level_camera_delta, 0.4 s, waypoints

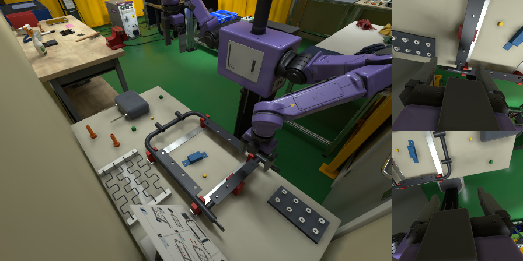R -98 323 820, 0 100 0, -66 0 75, 94. L 199 552 381, 4 100 2, -67 1 75, 94. Base. Camera 750, -1 73 69, 100 2 0

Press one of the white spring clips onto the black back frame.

R500500500 L509515503498501504500 B500500500
